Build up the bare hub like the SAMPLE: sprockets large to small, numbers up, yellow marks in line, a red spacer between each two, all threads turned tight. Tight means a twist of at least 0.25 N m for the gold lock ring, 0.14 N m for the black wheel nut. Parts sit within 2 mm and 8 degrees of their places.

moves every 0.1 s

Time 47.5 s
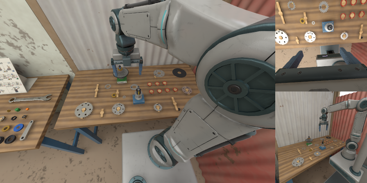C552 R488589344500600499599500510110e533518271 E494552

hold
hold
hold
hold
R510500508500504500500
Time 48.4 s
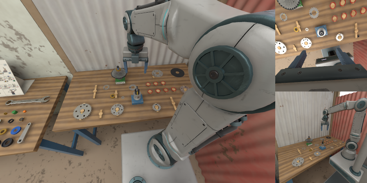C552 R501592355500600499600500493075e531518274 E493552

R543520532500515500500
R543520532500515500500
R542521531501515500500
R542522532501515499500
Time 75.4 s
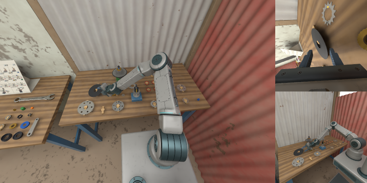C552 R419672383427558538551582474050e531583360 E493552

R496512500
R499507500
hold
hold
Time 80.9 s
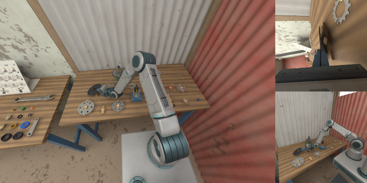C552 R414670385417537542536593490001e508574352 E493552

R506459499500498502500
R511452497500497503500
R520451497500497503500
R528454495501497503500
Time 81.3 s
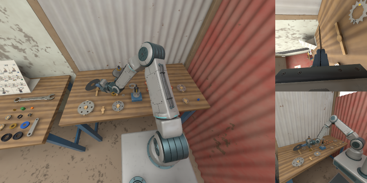C552 R418652385414534539533594491001e517560347 E493552

R535459494501497503500
R540463493501497503500
R544469493500497504500
R547473493500496504500e540480480
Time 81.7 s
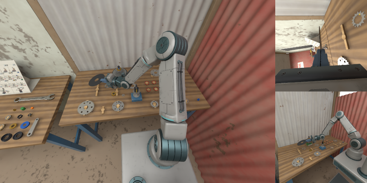C552 R434637382412530536530595493001e534549339 E493552

R549477493501496504500e538482478
R550480492501497503500e537484477
R551484492500497503500e536487478
R552487492500497503500e533489478
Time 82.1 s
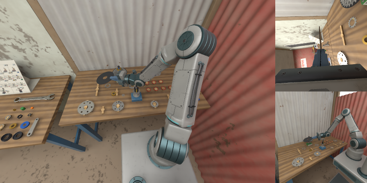C552 R455628378409526532526596495001e549541329 E493552

R552489492500496504500e529491479
R553491492500496504500e527493480
R554494492500497504500
R554496492501497503500
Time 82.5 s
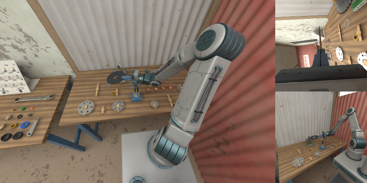C552 R476624375407522528521598495001e560538320 E493552

R554499491501497503500
R554501492500497503500
R552504492500497504500
R548507493500496504500
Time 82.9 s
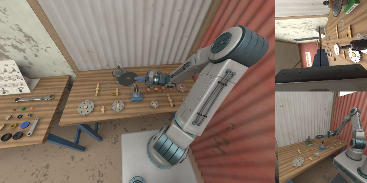C552 R498624371405517524517598497001e569538315 E493552

R540511495
R531513496500498502500
R519514497
R510514499500499501500
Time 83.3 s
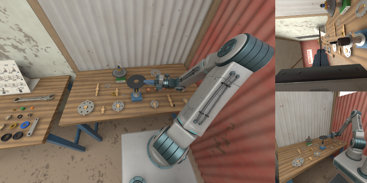C552 R512629369403514522514599497001e577543316 E493552

R503509500
hold
hold
hold
hold
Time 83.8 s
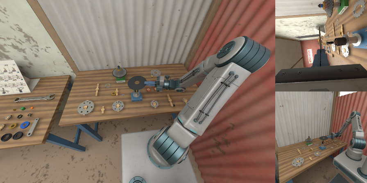C552 R512631369403514521514599497001e579545318 E493552

R497510501
R494520501e511518513
R496527501
R499527500
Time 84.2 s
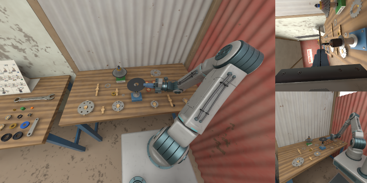C552 R511638369403514521513599497001e582551322 E493552

R500523500499500500500
R499517500
R499509500500500500500
hold
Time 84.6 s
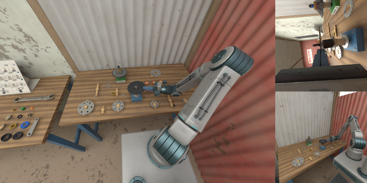C552 R511646369403514521513599497001e585557326 E493552

hold
hold
hold
R500502500
R499503500
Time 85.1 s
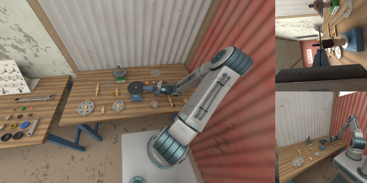C552 R511646369403514521513599497001e585557326 E493552

R499503500
R500502500
R502502499
R503501499
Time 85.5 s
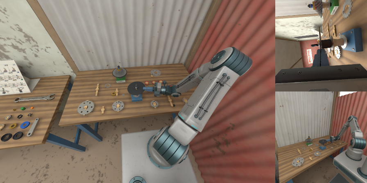C552 R511647369403514521513599497001e585558327 E493552

R504501499500501501500
R505501499501500502500
R506502499501500503500
R506503499501500504500
